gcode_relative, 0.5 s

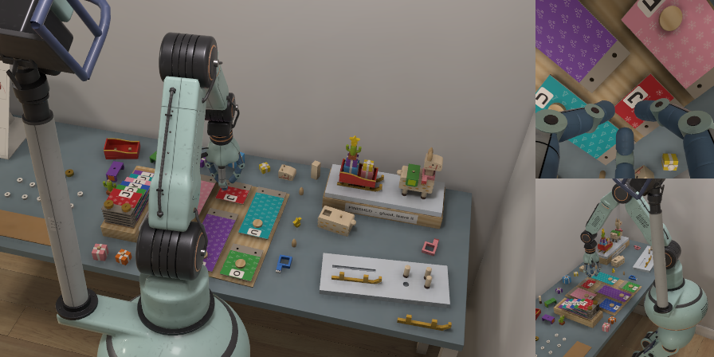R 410 32 104, -2 -2 -100, 98 19 -3, 22, tips 0 -19 146, 17 10 147, -16 10 147. Base. Camera -800 -402 1354, 69 18 -70, 25 -97 -1

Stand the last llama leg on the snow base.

G91 G1 X80.8 Y113.4 Z-5.4 A0.0 B0.0 C0.0 S22.8
